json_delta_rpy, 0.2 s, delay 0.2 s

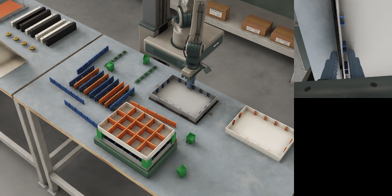R 252 -228 25, 0 -1 -100, 1 -100 1, 19. Base. Camera 1010 -1481 1345, -46 55 -70, 77 63 0

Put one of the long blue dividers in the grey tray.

{"arm": {"position": {"x": -1.1, "y": -2.9, "z": 24.3}}}
